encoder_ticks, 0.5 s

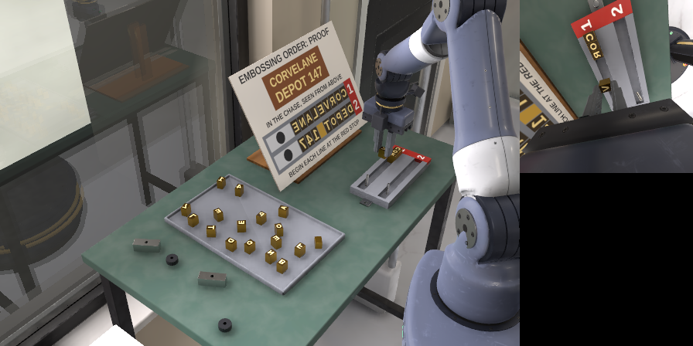R joints 62 43 85 0 52 -126, 284 -415 78, 0 0 -100, -90 43 0, 19. Torso joints 551. Base. Camera 212 780 874, 25 -76 -60, -95 -30 -2
2749,2536,3018,2050,2638,611,19,551,0,0,2048

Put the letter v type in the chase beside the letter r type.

2780,2590,2980,2044,2616,537,15,551,0,0,2048
